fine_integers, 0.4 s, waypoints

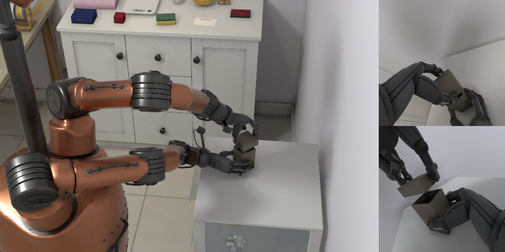R 529 296 43, 74 62 -26, 64 -77 0, 45, tips 13 9 105, 17 67 106, 3 67 106, -11 67 102. L 538 295 123, 22 -8 -97, -75 -65 -11, 54, tips 13 -6 105, 20 -73 106, 6 -72 105, -9 -36 47. Camera 556 -1124 1336, -11 77 -63, 99 12 -2
52933,29559,4340,-20811,-7500,-15953,4534,1291,884,10464,1720,6666,10550,313,6691,10552,-1073,6701,10203,53795,29541,12303,-28126,13105,-3627,5361,1297,-620,10471,2017,-7257,10562,578,-7224,10537,-882,-3561,4706

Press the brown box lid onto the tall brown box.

52941,29559,4343,-20816,-7494,-15939,3164,1391,3623,9954,1685,5119,10310,339,5870,10402,-1040,6396,10230,53666,29525,11587,-27788,13157,-3264,3931,1380,-3093,10107,1867,-6211,10476,536,-5734,10222,-880,-3564,4698
